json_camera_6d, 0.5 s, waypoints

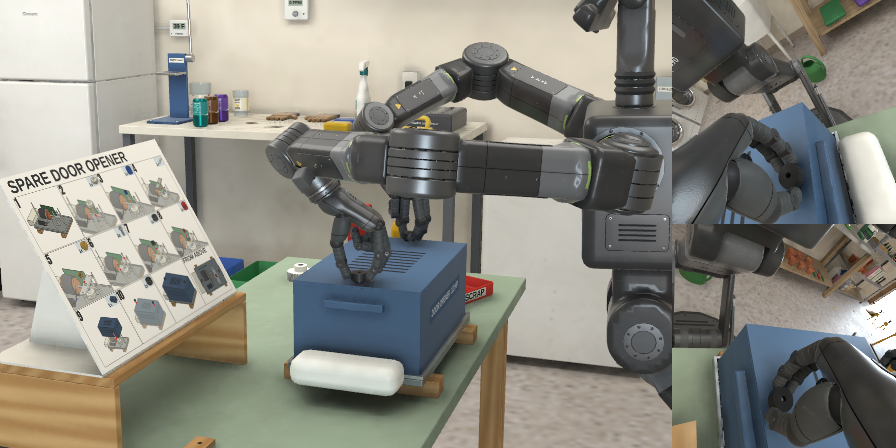R 139 16 1880, 0 98 22, 53 18 -82, 20, tips 16 30 124, 24 64 125, 6 65 125, -10 40 64, -21 39 58. L 38 76 1603, 0 97 22, -100 0 2, 22, tips 14 -27 124, 25 -63 126, 6 -64 125, -10 -40 66, -22 -40 59. Base. Camera 630, 0 -98 -22
{"right": {"position": [0.139, 0.016, 1.880], "rotation": [0.845, -0.116, 0.522, 0.535, 0.183, -0.825], "gripper": 0.020, "thumb": [0.016, 0.030, 0.124], "index": [0.024, 0.064, 0.125], "middle": [0.006, 0.065, 0.125], "ring": [-0.010, 0.040, 0.064], "little": [-0.021, 0.039, 0.058]}, "left": {"position": [0.038, 0.076, 1.603], "rotation": [-0.016, 0.223, -0.975, -1.000, -0.002, 0.016], "gripper": 0.022, "thumb": [0.014, -0.027, 0.124], "index": [0.025, -0.063, 0.126], "middle": [0.006, -0.064, 0.125], "ring": [-0.010, -0.040, 0.066], "little": [-0.022, -0.040, 0.059]}, "base": [0.000, 0.000, 0.000]}

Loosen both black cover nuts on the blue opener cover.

{"right": {"position": [0.138, 0.016, 1.877], "rotation": [-0.051, -0.224, 0.973, 0.999, -0.012, 0.050], "gripper": 0.003, "thumb": [0.017, 0.056, 0.114], "index": [0.022, 0.052, 0.121], "middle": [0.006, 0.051, 0.120], "ring": [-0.010, 0.040, 0.059], "little": [-0.020, 0.039, 0.055]}, "left": {"position": [0.037, 0.078, 1.602], "rotation": [0.885, 0.097, -0.455, -0.465, 0.196, -0.863], "gripper": 0.002, "thumb": [0.019, -0.057, 0.114], "index": [0.021, -0.047, 0.120], "middle": [0.006, -0.051, 0.119], "ring": [-0.010, -0.040, 0.060], "little": [-0.021, -0.040, 0.056]}, "base": [0.000, 0.000, 0.000]}
